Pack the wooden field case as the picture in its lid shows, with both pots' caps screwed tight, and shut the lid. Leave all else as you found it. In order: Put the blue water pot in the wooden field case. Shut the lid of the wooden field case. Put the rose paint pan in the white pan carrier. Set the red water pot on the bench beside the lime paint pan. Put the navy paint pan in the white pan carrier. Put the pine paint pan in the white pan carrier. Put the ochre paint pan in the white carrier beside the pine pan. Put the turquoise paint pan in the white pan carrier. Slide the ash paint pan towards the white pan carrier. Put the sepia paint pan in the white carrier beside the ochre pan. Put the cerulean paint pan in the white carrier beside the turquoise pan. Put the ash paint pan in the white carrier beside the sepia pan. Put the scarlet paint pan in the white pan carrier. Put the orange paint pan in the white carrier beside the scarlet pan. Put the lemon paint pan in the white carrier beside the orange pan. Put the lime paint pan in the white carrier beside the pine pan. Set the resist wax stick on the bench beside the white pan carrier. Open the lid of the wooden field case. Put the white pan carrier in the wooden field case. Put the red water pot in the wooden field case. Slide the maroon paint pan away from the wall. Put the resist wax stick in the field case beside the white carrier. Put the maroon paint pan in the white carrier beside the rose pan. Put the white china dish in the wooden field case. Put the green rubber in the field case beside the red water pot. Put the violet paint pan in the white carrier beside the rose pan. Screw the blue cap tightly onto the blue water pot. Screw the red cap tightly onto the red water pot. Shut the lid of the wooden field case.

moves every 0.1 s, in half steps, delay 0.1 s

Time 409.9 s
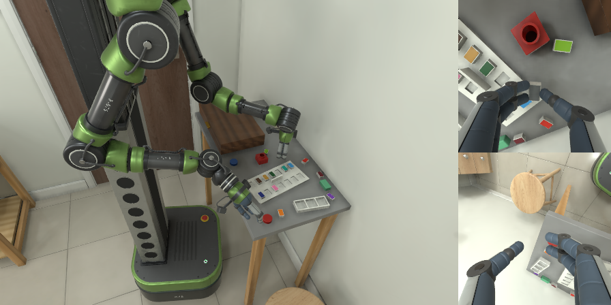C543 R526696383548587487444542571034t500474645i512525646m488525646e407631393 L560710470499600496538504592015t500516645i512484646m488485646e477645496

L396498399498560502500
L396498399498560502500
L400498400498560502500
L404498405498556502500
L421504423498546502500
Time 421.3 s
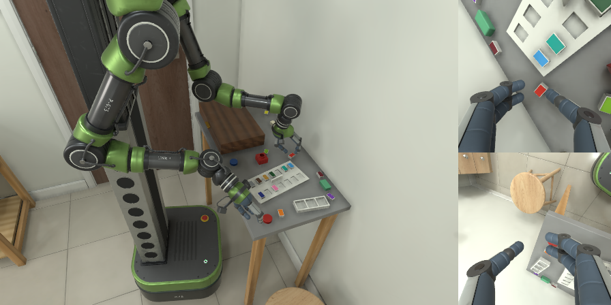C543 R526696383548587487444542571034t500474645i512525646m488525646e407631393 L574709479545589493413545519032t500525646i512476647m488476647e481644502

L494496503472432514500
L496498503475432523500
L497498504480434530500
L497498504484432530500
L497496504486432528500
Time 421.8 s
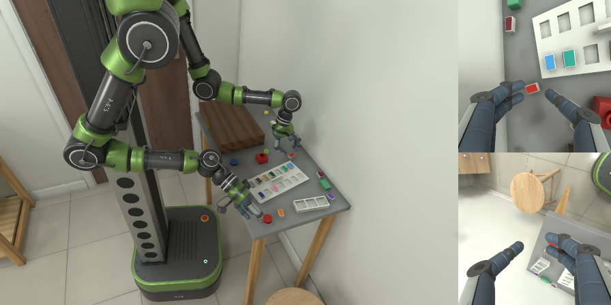C543 R527696383548587487444542571034t500474645i512525646m488525646e407631393 L573709480535594497412532466032t500525646i512476647m488476647e485643504

L499496504487430524500
L499496506485428518500
L499496506486426512500
L499498506487424508500
L501498504489424509500
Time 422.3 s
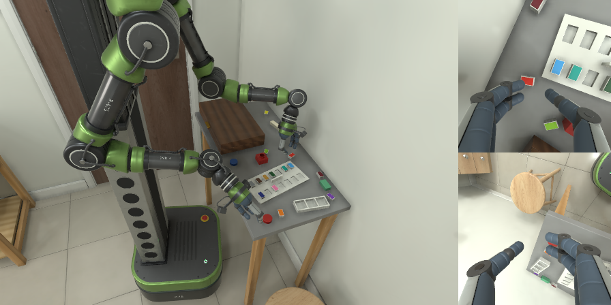C543 R527696383548587487444542571034t500474645i512525646m488525646e407631393 L573708481521598502439514422032t500525646i512476647m488476647e486643505

L503498504489424507500
L505498505491424507500
L505498505493424505500
L507496505493424505500
L507496505495424505500
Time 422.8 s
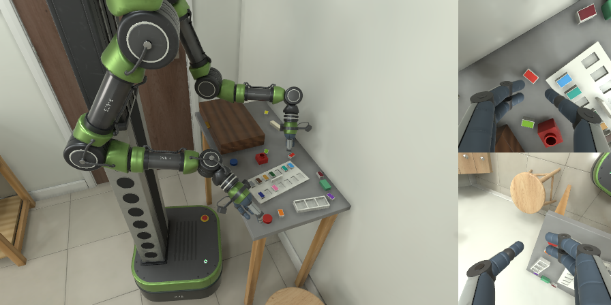C543 R527696383548587487444542571034t500474645i512525646m488525646e407631393 L574708482513599505490506401032t500525646i512476647m488476647e482644506

L507498505495424505500
L509498505497424504500
L511498506498424502500
L514498504500424502500
L512502504500432502500
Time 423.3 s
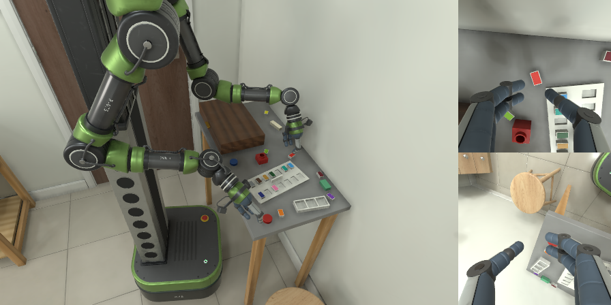C543 R527696383548587487444542571034t500474645i512525646m488525646e407631393 L576708483506600508544504410032t500525646i512476647m488476647e480645506

L510510503500446502500
L506514503500466500500
L502514500
L500510500502494498500
L498504500
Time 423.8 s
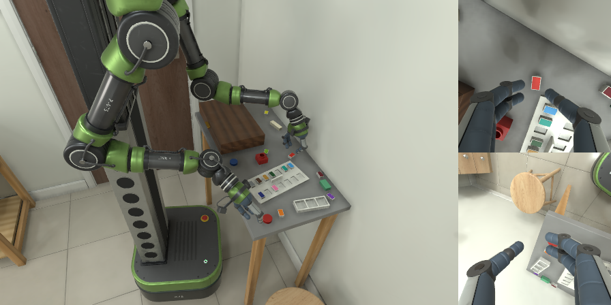C543 R527696383548587487444542571034t500474645i512525646m488525646e407631393 L578710483502600509569505428032t500525646i512476647m488476647e480645505

hold
L496500501500500500500
hold
hold
L500516502500502500500
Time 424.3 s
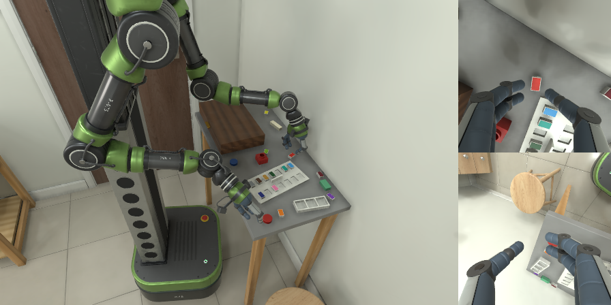C543 R527696383548587487444542571034t500474645i512525646m488525646e407631393 L578711483502600509570505429032t500525646i512476647m488476647e480645505

L500532502500504500500
L500544502
L500544502t500496500i500504500m500505500
L498534502t500488500i500511500m500512500
L498522502t500497499i500503499m500503499
